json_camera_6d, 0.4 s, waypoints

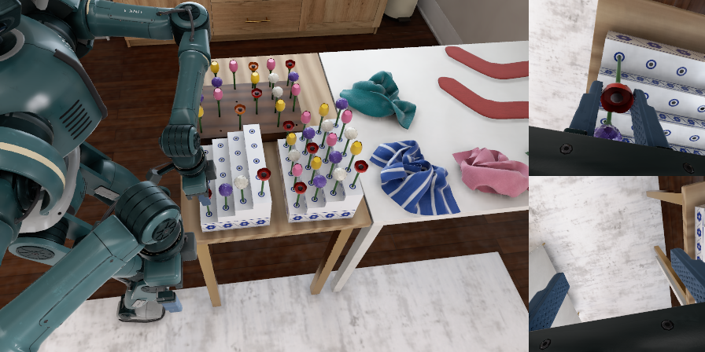R -151 161 641, -3 56 83, -12 -83 55, 110. L -143 44 918, 10 54 83, -13 -82 55, 31. Base. Camera 945, 3 -56 -83
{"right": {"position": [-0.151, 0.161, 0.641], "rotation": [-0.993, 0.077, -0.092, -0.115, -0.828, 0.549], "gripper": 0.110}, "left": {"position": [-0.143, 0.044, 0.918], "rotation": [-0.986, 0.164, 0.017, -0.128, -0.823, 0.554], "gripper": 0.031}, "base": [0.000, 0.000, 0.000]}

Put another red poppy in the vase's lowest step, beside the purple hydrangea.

{"right": {"position": [-0.151, 0.161, 0.641], "rotation": [-0.993, 0.077, -0.092, -0.115, -0.828, 0.549], "gripper": 0.110}, "left": {"position": [-0.143, 0.050, 0.927], "rotation": [-0.986, 0.164, 0.017, -0.127, -0.823, 0.554], "gripper": 0.023}, "base": [0.000, 0.000, 0.000]}
